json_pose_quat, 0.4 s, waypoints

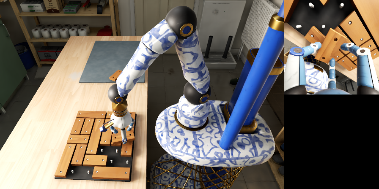R 380 90 66, 0 -1 -100, 23 -97 1, 56, tips 0 -39 147, 29 19 146, -28 19 146. Base. Camera 273 640 822, 2 -73 -68, -100 -2 -1
{"arm": {"position": [0.380, 0.090, 0.066], "rotation": [0.005, 0.993, 0.118, -0.001], "gripper": 0.056, "thumb": [0.000, -0.039, 0.147], "index": [0.029, 0.019, 0.146], "middle": [-0.028, 0.019, 0.146]}, "base": [0.000, 0.000, 0.000]}

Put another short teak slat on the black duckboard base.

{"arm": {"position": [0.389, 0.176, 0.059], "rotation": [0.000, 1.000, 0.004, 0.003], "gripper": 0.041, "thumb": [0.000, -0.032, 0.145], "index": [0.027, 0.015, 0.145], "middle": [-0.026, 0.015, 0.145]}}
